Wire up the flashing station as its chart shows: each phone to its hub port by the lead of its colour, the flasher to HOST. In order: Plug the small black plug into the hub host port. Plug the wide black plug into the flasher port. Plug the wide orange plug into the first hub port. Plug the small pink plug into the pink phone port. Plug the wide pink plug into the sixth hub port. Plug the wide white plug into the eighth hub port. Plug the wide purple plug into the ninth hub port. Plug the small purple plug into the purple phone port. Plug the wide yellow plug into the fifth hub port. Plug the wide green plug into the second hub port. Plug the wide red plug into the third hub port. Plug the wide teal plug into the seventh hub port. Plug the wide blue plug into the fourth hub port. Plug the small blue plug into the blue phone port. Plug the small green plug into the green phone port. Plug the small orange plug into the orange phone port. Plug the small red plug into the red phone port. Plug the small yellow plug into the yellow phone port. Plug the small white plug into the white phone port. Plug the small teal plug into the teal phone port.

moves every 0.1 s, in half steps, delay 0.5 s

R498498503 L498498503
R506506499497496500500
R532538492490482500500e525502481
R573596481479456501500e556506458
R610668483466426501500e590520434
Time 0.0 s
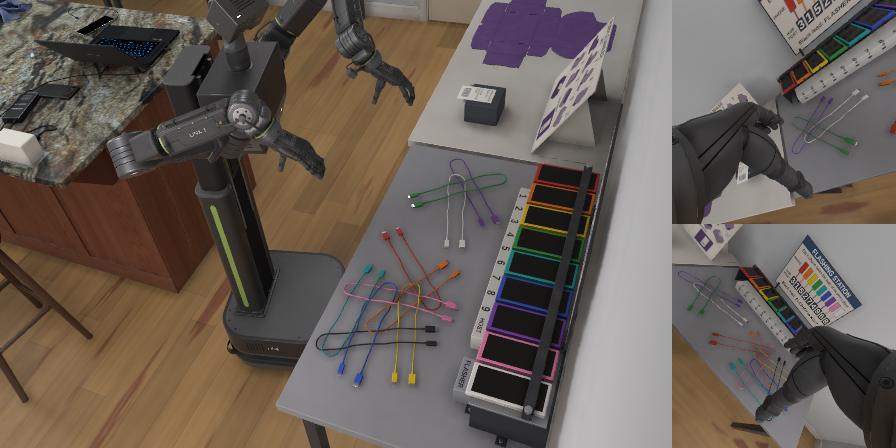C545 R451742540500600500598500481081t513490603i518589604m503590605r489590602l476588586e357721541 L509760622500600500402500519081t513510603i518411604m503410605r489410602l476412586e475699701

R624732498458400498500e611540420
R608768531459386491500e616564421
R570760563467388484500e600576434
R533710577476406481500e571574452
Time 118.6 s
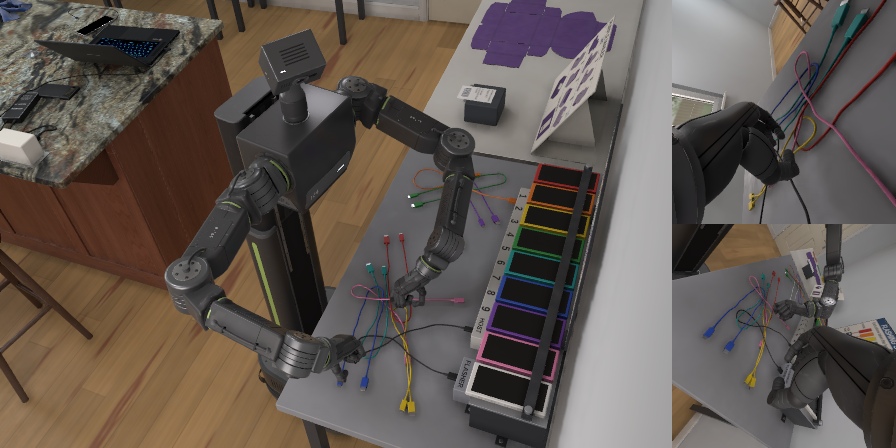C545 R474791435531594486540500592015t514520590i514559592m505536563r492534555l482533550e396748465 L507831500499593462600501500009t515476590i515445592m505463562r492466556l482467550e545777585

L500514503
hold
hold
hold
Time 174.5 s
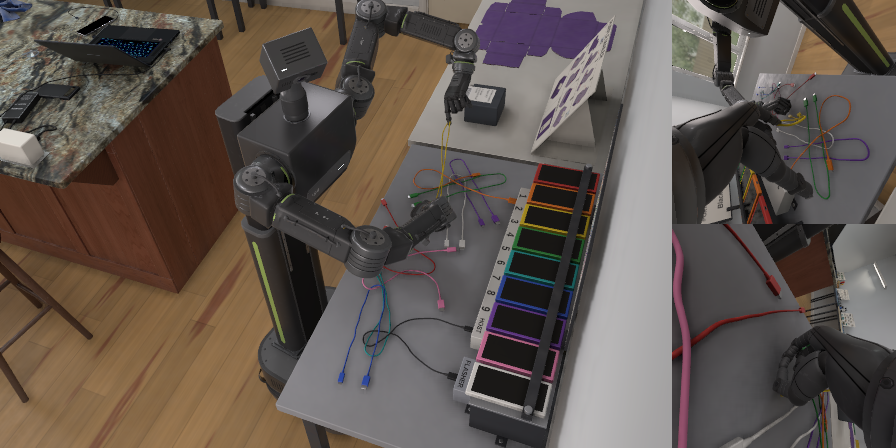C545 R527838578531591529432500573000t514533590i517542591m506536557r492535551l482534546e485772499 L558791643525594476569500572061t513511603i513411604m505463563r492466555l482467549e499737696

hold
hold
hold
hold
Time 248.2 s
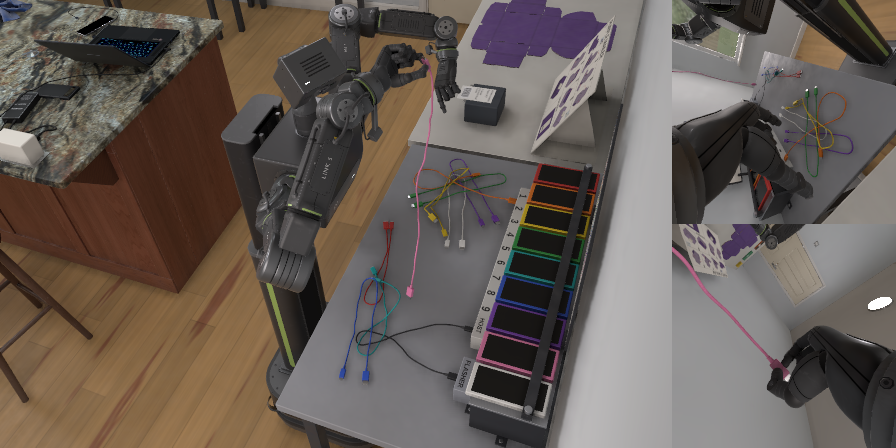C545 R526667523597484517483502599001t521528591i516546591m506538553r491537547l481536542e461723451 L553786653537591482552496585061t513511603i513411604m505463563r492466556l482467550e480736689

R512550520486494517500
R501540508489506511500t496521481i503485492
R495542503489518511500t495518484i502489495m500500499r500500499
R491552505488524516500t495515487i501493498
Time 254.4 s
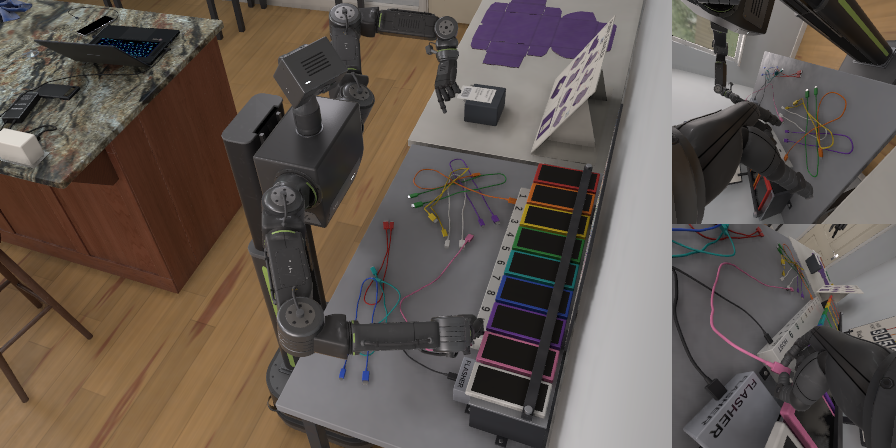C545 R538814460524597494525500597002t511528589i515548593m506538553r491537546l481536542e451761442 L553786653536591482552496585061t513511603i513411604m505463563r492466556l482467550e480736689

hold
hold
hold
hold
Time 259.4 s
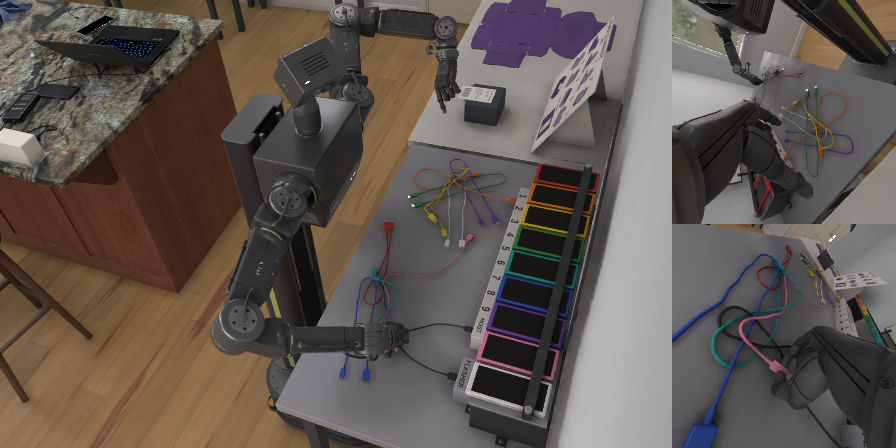C545 R498838475512599495540500592002t515528591i516547591m506538553r491537546l481536542e421761444 L553786653536591482552496585061t513511603i513411604m505463563r492466556l482467550e480736689

hold
hold
hold
hold
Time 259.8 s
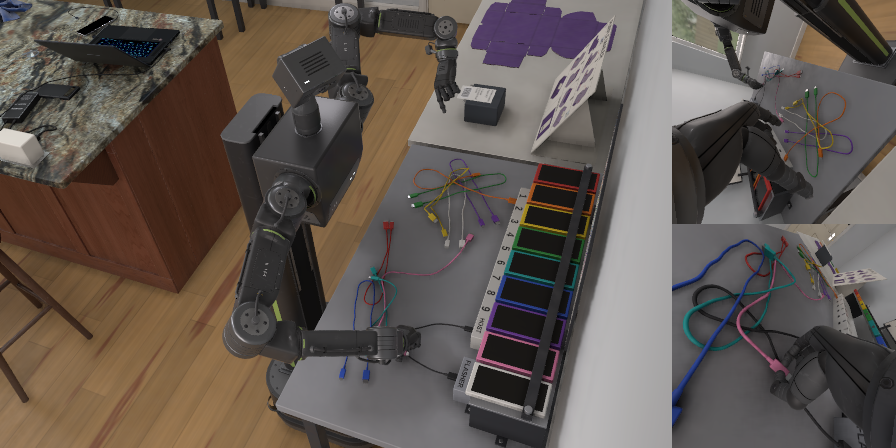C545 R503838473512599495540500592002t516528591i516547591m506538553r491537546l481536542e426762443 L553786653537591482552496585061t513511603i513411604m505463563r492466556l482467550e480736689

R498500499500500500500
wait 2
R501502498
R498500499500500500500
hold
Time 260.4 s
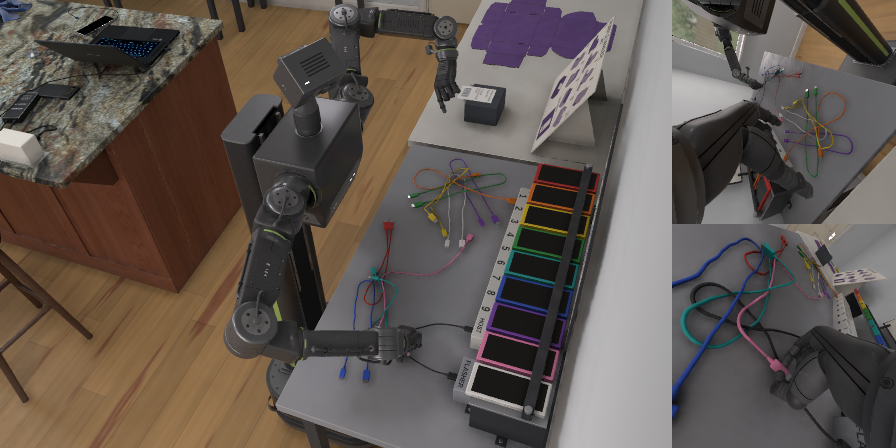C545 R503838473512599495540500592002t516528591i516547591m506538553r491537546l481536542e426762443 L553786653537591482552496585061t513511603i513411604m505463563r492466556l482467550e480736689

hold
Rt503525478i505480486
R498500499
hold
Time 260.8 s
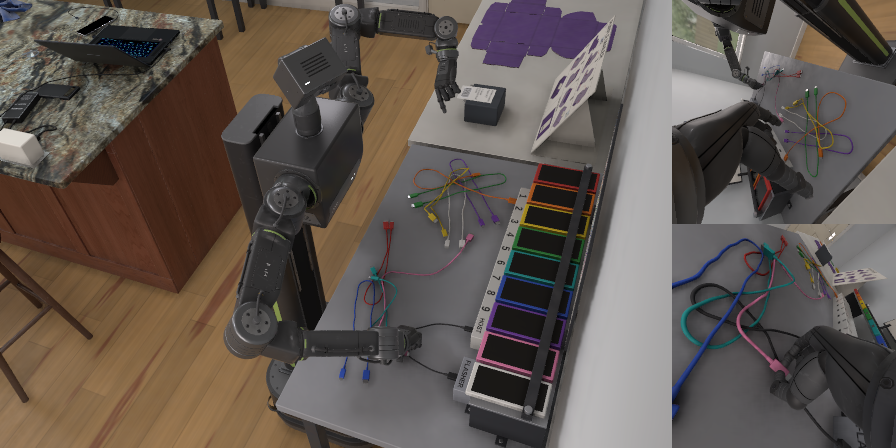C545 R503838473512599495540500592002t516528591i516547591m506538553r491537546l481536542e426762443 L553786653536591482552496585061t513511603i513411604m505463563r492466556l482467550e480736689

hold
hold
Rt502523481i504482489
Rt501511493i502492496
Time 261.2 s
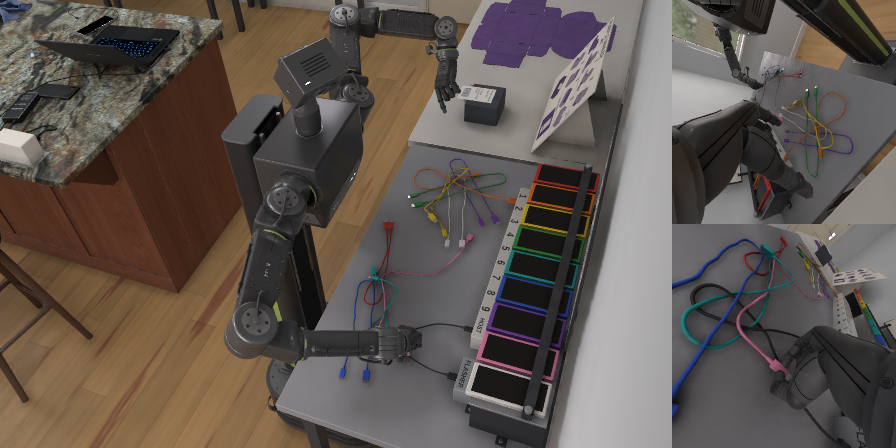C545 R503838472511599495540500592002t516528591i516547591m506538553r491537546l481536542e426762443 L553786653536591482552496585061t513511603i513411604m505463563r492466556l482467550e480736689

Rt500499500i500499500
Ri499501500
Rt500498500i499502500
Rt500498500i499503500
Rt500496499i499505500
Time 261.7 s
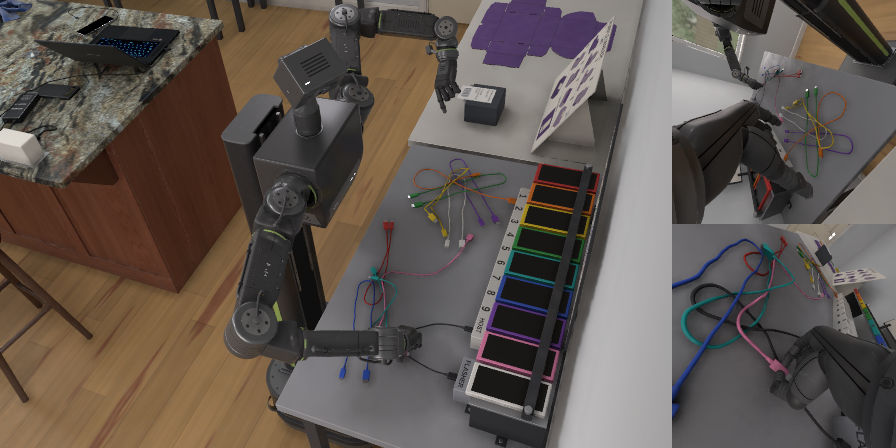C545 R503838472512599495540500592002t516528591i516547592m506538553r491537546l481536542e426762443 L553786653536591482552496585061t513511603i513411604m505463563r492466556l482467550e480736689

Rt499493499i499510500m500499504r500499501l500499503
Rt498489501i498514500m500500505r500499504l501498505
Rt497487501i498516499m500500505r500498507l500498503
Rt498488502i499514502m500500505r500499504l501499504
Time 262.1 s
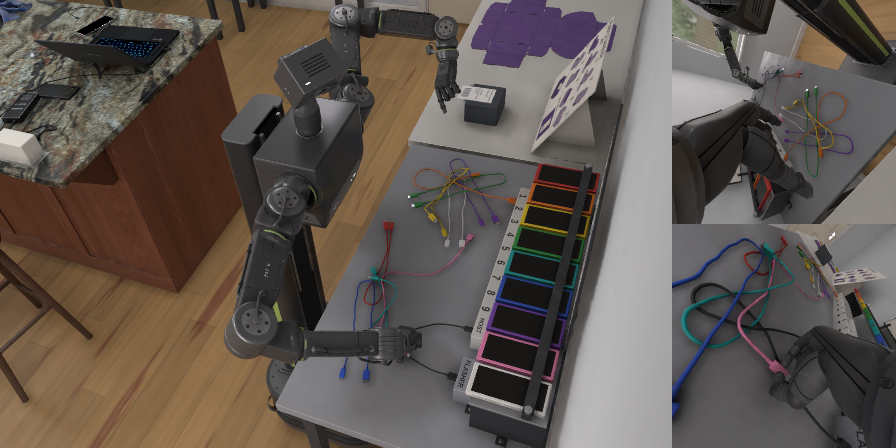C545 R503838472512599495540500592005t516526591i515548592m506538553r491537546l481536542e426762443 L553786653536591482552496585061t513511603i513411604m505463563r492466556l482467550e480736689

Rm500499504l500499503
Rm500499504r500500502l501499503
Ri500501500l500500501
Rl500500501
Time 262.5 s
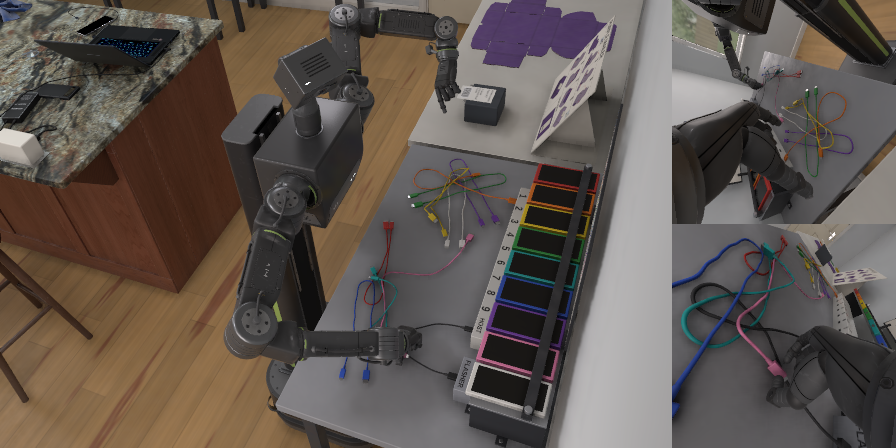C545 R503838472512599495540500592019t515517591i514560592m506537557r492536549l482534545e426762443 L553786653536591482552496585061t513511603i513411604m505463563r492466556l482467550e480736689

Rr500500501l500500501
Rr500500501
hold
Rr500499501
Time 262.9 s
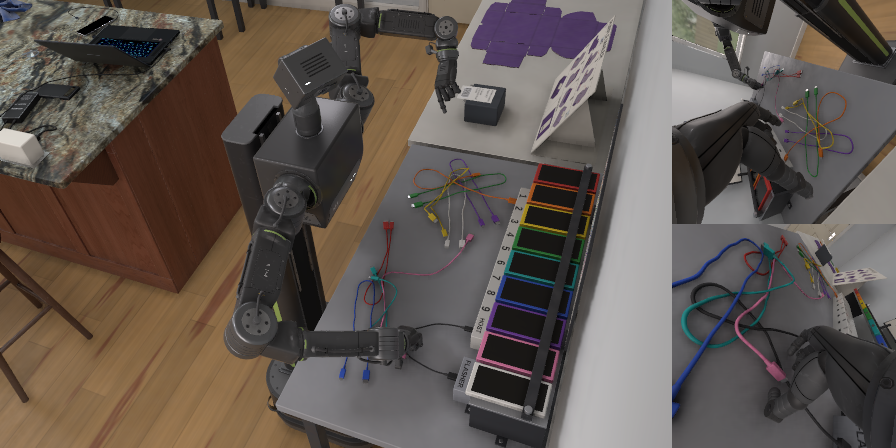C545 R503838472512599495540500592034t513508593i513571594m506536562r492535553l482533549e426762443 L553786653536591482552496585061t513511603i513411604m505463563r492466556l482467550e480736689

hold
R500500500500500497500
R500498500
R500492500
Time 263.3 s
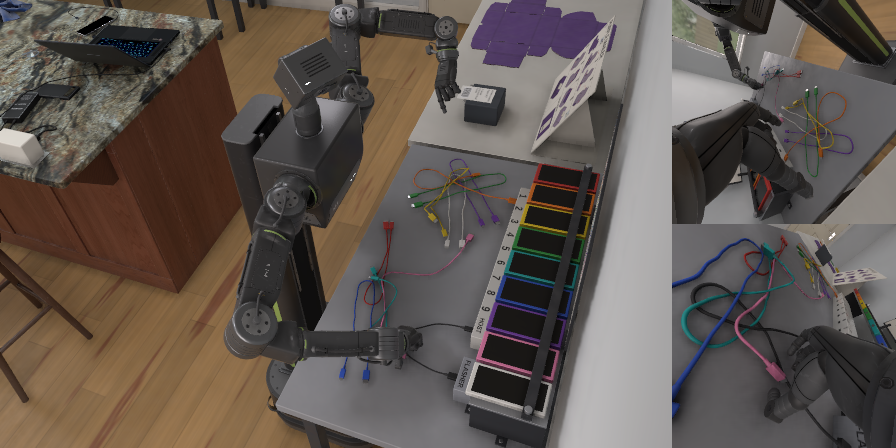C545 R503838472512599495540500592034t513507593i513571593m506536562r492535554l482533550e426762443 L553786653536591482552496585061t513511603i513411604m505463563r492466556l482467550e480736689

R500482500
R500470500
R499462502
R497458500
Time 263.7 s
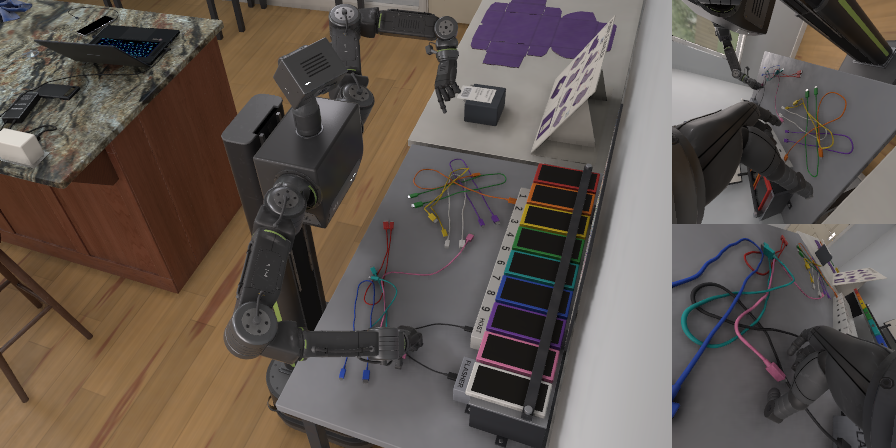C545 R503838472512599495540500592034t513507593i513571593m506536562r492534555l482533550e425762443 L553786653536591482552496585061t513511603i513411604m505463563r492466556l482467550e480736689

R497458500
R497458500
R497468500
hold
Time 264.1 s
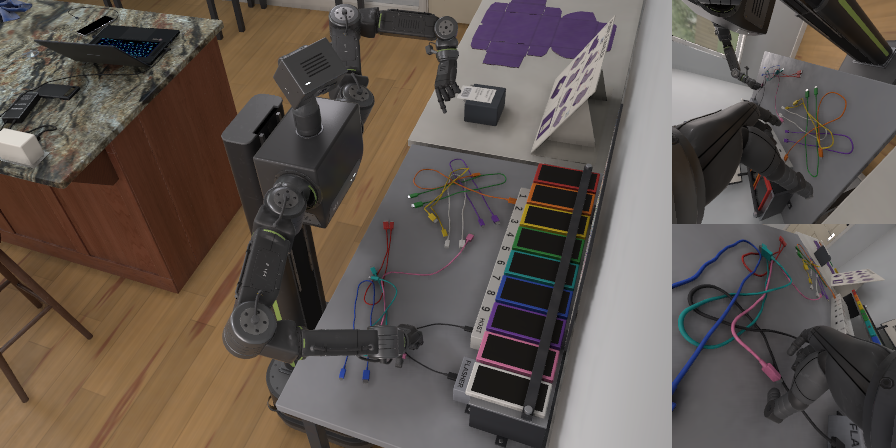C545 R503835472513599495540500592034t513507593i513571593m506536562r492534555l482533550e424761443 L553786653536591482552496585061t513511603i513411604m505463563r492466556l482467550e480736689

R500492500
hold
hold
hold
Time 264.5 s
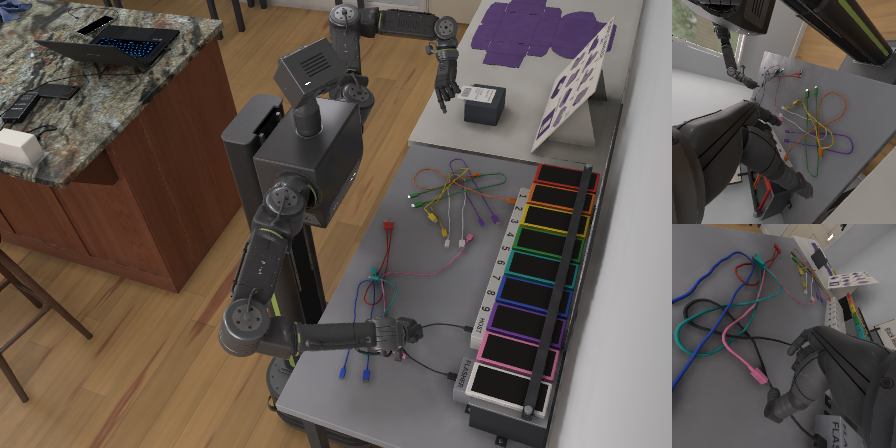C545 R503828472513599494540500592034t513507593i513571593m506536562r492534555l482533550e422759443 L553786653536591482552496585061t513511603i513411604m505463563r492466556l482467550e480736689

hold
hold
R499500502
hold
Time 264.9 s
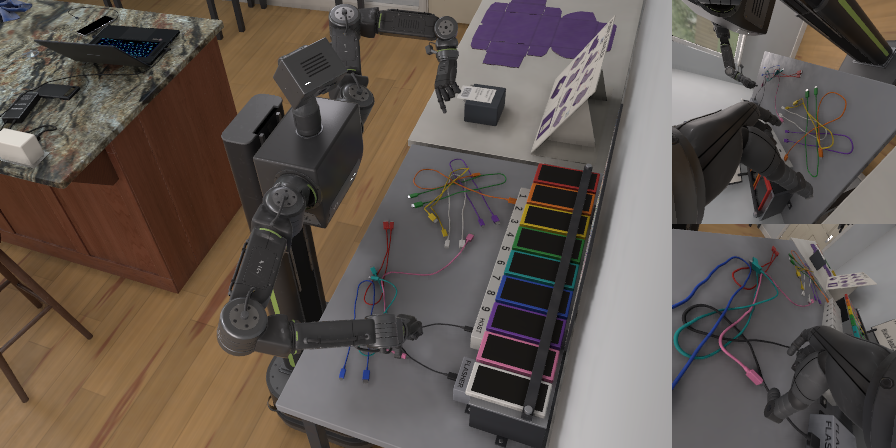C545 R503827472513599495540500591034t513507593i513571593m506536562r492534555l482533550e422759443 L553786653536591482552496585061t513511603i513411604m505463563r492466556l482467550e480736689

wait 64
R493504499500502500500t500504498i500496498
R490510497500506500500t501510498i501491498
R487516497500508500500t501512498i501488499
R488516496500508500500t501510499i501489500
R490512497500506500500t500502499i500498499
Rt500510497i501491496m500500498r500500498l500501498
Rt500498500i500498500m499500500r500500501l501500500
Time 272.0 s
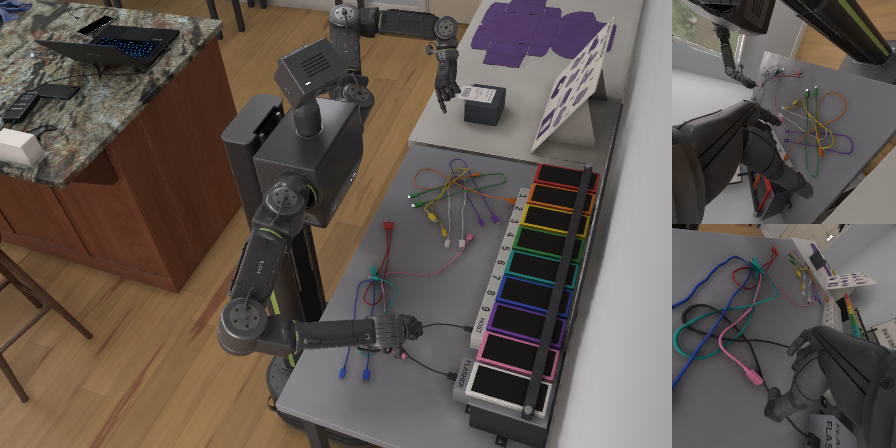C545 R503828472513599494541500591028t513511591i513567592m506536562r492534555l482533550e421759443 L553786653536591482552496585061t513511603i513411604m505463563r492466556l482467550e480736689

Rt500500501i500499501r500500501
Rt500501500i500497500r500500501
Rt501513495i502487494m500500498r500500498l500500498
Rt500501500i500499500m501500500r500501500l499500500
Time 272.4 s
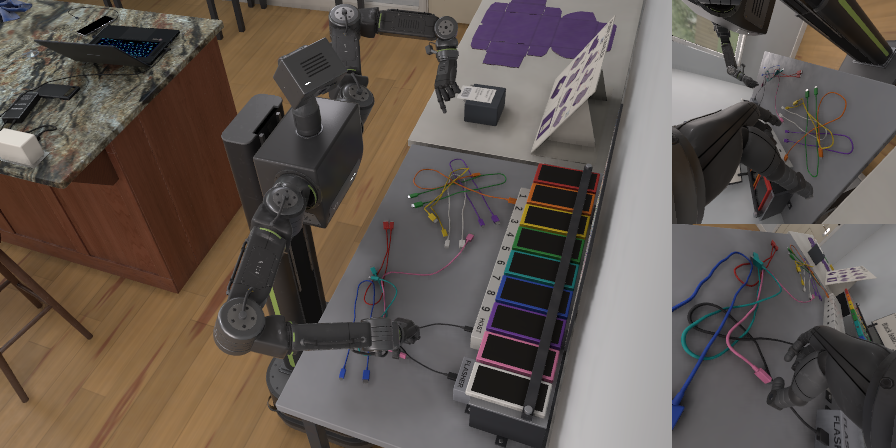C545 R501830472512599494545500589014t514520590i514558590m506536562r492534555l482533550e420759444 L553786653536591482552496585061t513511603i513411604m505463563r492466556l482467550e480736689

Ri499505502r500500501l500500501
Rr500500501
hold
hold
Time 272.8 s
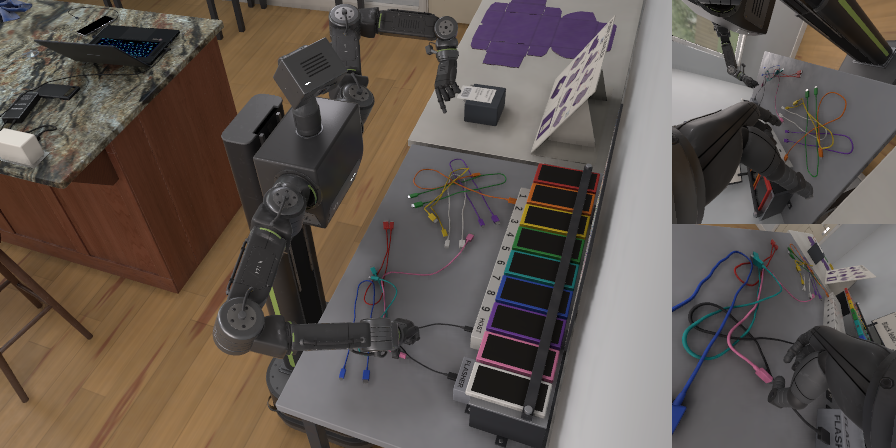C545 R501830472512599494545500589006t514525589i515552590m505536562r492534555l482533549e420759444 L553786653536591482552496585061t513511603i513411604m505463563r492466556l482467550e480736689

hold
hold
hold
hold
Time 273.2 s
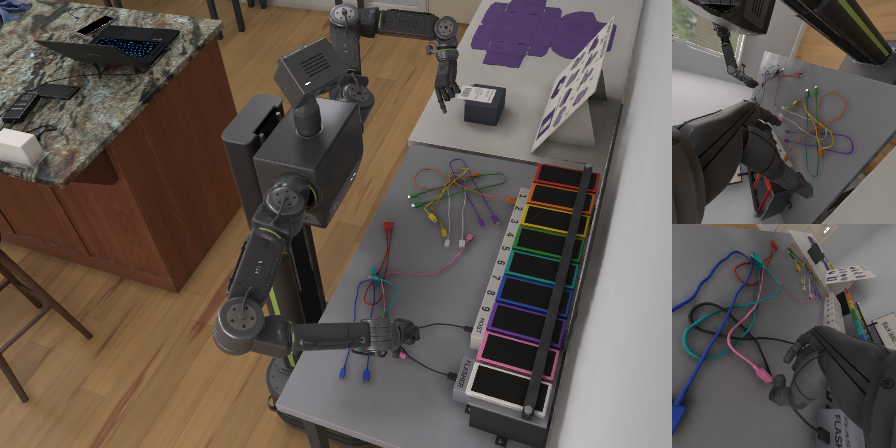C545 R501830472512599494545500589011t514522590i514557591m506536562r492534556l482533550e420759444 L553786653536591482552496585061t513511603i513411604m505463563r492466556l482467550e480736689

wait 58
R496520502484502508500
R493540502470506515500
R495550503472506513500
R496546502
R497530500
hold
hold
hold
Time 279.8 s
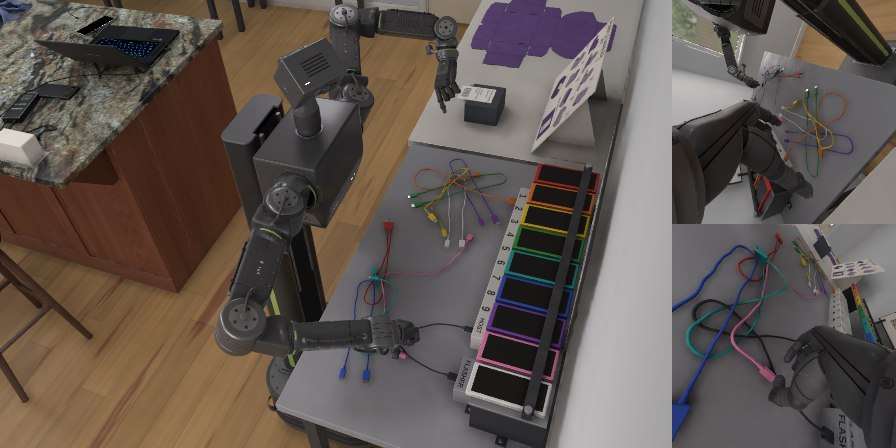C545 R500834471507599485546511588012t514522590i514557591m506536562r492534556l482533550e423760443 L553786653536591482552496585061t513511603i513411604m505463563r492466556l482467550e480736689

hold
Rt501504500i501496500
Rt501505500
Ri501495500
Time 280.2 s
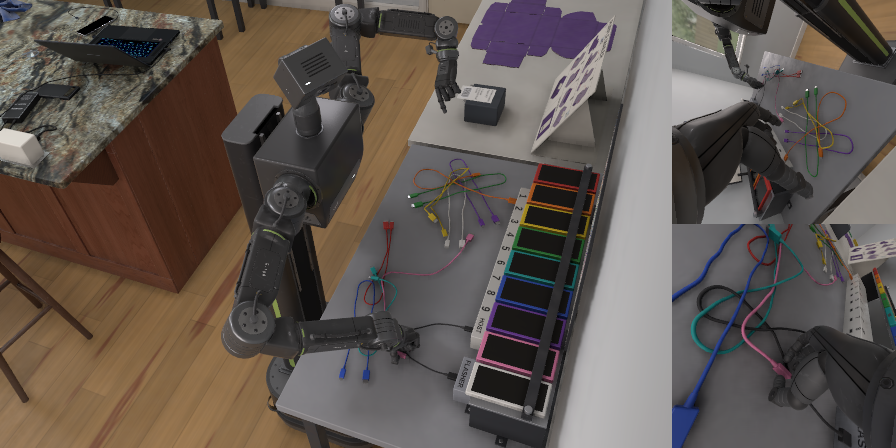C545 R500839471505598480547516587012t514522590i514557591m506536562r492534556l482533550e424761443 L553786653536591482552496585061t513511603i513411604m505463563r492466556l482467550e480736689

Ri500496500
Ri500496501
Rt500501500i500496500
Rt500502500i501495500
Rt500503500i501495500
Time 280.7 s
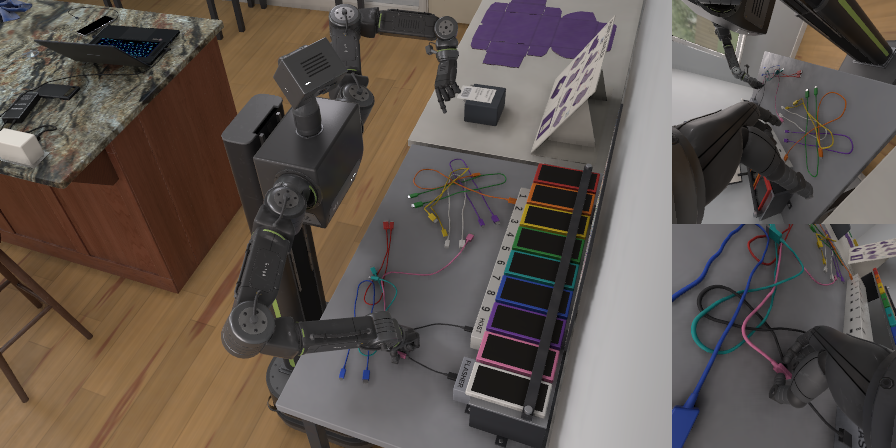C545 R500839472505598480547516587006t515526591i515553591m506536562r492534556l482533550e424761443 L553786653536591482552496585061t513511603i513411604m505463563r492466556l482467550e480736689

Rt500504500i501495500
Rt500499500i500499500
Rt500509495i501492495m500500499r500500499l500500499
Rt502519488i503483487m500500498r500500497l500500498
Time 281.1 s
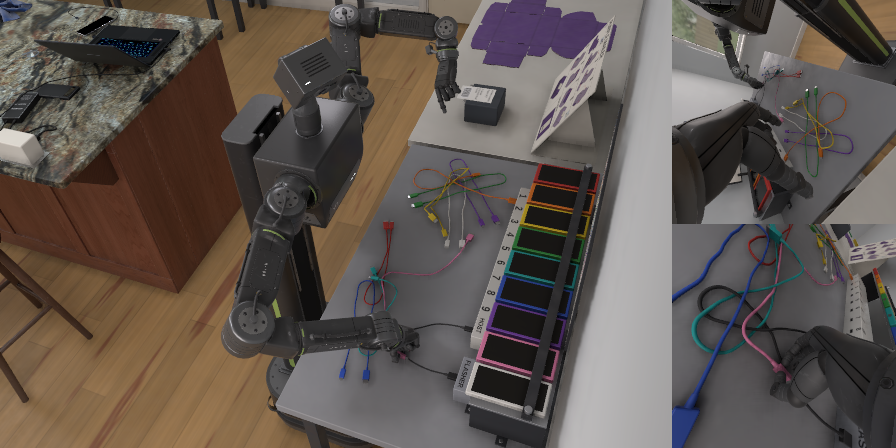C545 R500839472505598480547516587002t515528591i515548592m506536562r492534556l482533550e424761443 L553786653536591482552496585061t513511603i513411604m505463563r492466556l482467550e480736689

R500500500t504526481i506477480m500500497
Rl501500498
Rm500500497r500500498l501501498
Rt505526480i506478479r500500498
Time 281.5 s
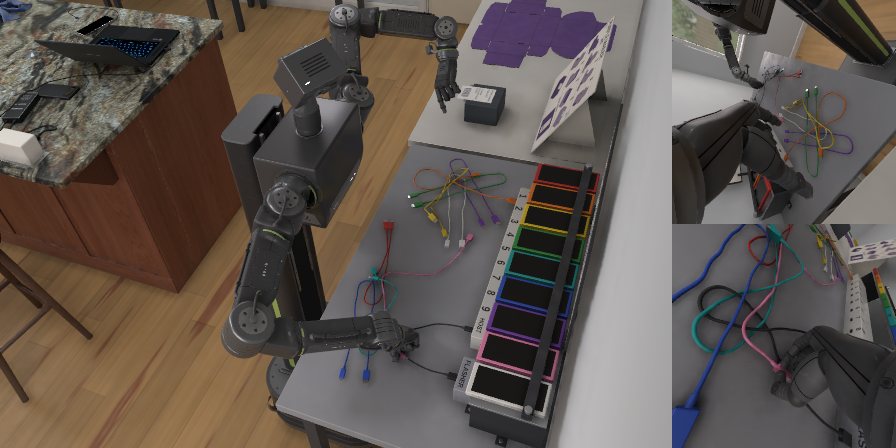C545 R500839471505598480547516587000t515529591i516545592m506536562r492534555l482533550e424761443 L553786653536591482552496585061t513511603i513411604m505463563r492466556l482467550e480736689

Rm500500497r500500498l500500498
hold
Rm500500497r500500498l500500498
hold
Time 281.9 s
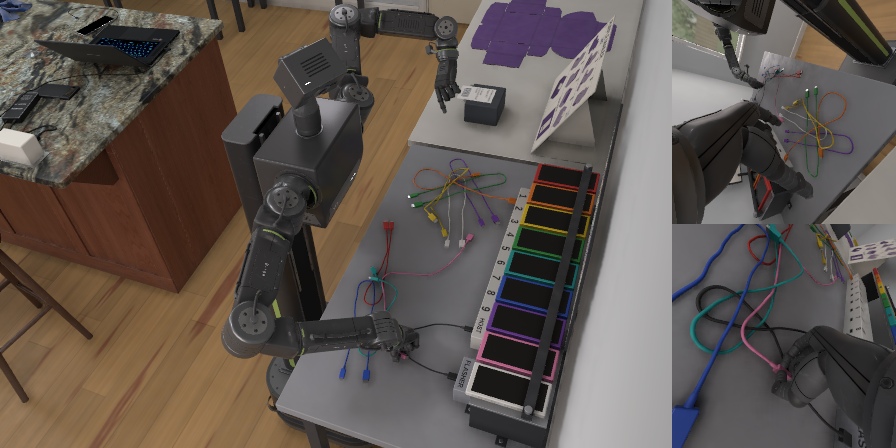C545 R500839471505598480547516587000t514530591i516545592m506536559r492534553l483533548e424761443 L553786653536591482552496585061t513511603i513411604m505463563r492466556l482467550e480736689

hold
Rm500501498r500501498l500501498
hold
hold
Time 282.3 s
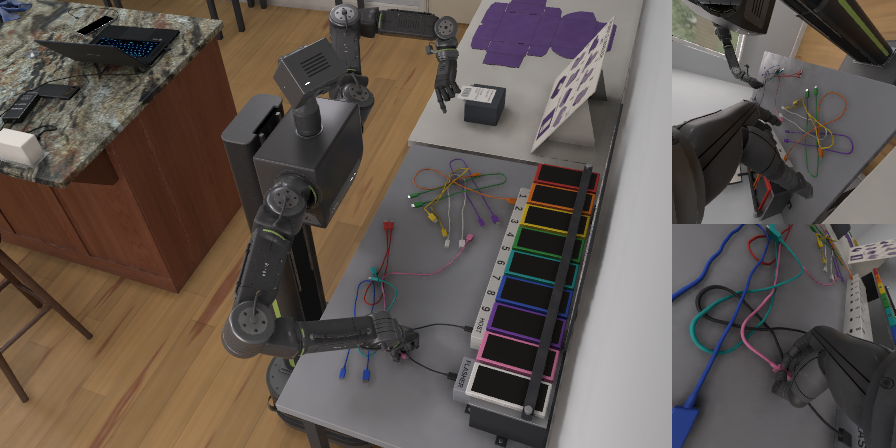C545 R500839471505598480547516587000t514530591i516545592m506536555r492534550l482533545e424761443 L553786653536591482552496585061t513511603i513411604m505463563r492466556l482467550e480736689

hold
Rr499501499l500501500
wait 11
R503500490506518492500
R508500481510538485500
R509500472514552478500
R509500469515556474500t505527479i506476478r500501500
R509500469515558474500
R509500469515560474500
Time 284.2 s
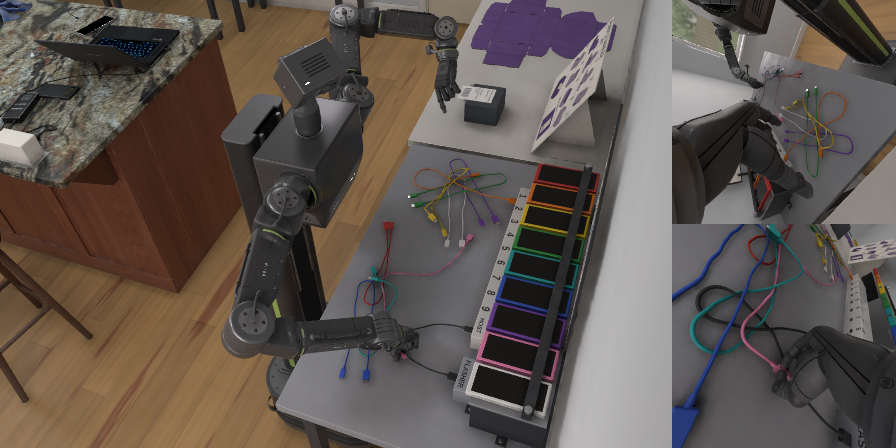C545 R500839471505598480547515587000t514530591i516545592m506537553r491535547l482535543e424761443 L553786653536591482552496585061t513511603i513411604m505463563r492466556l482467550e480736689

R511500470514556476500
R509500472513554477500
R509500476512548479500
R506500479512544479500
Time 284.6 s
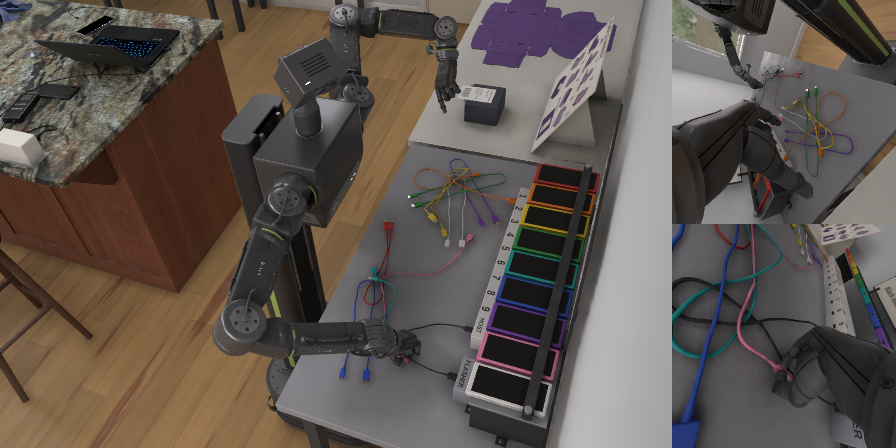C545 R502839467512598485571502571000t514530591i516545592m506537553r491536547l482535543e418760444 L553786653536591482552496585061t513511603i513411604m505463563r492466556l482467550e480736689

R506502482512540481500
R508502481513542480500
R511502473513548477500
R512496469512544469500
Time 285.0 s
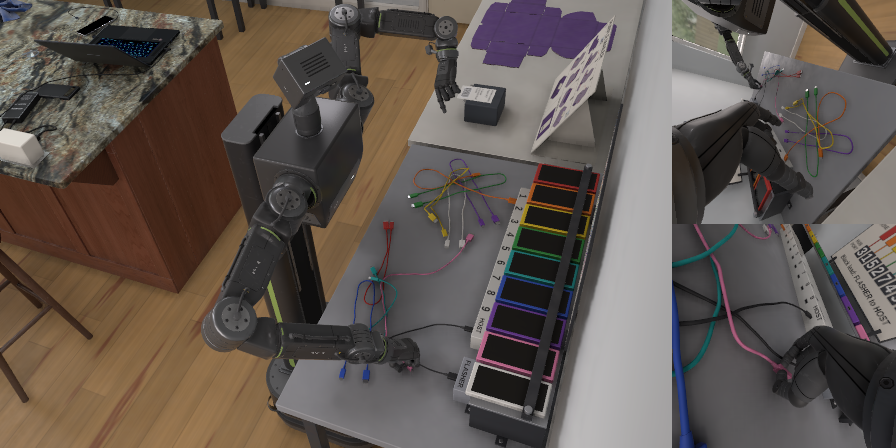C545 R504839462520597487589487543000t514531591i516545593m506537553r491536547l482535543e414759445 L553786653536591482552496585061t513511603i513411604m505463563r492466556l482467550e480736689

R510488467508530458500
R505482471505514448500
R499472472504504440500
R497468472503498431500
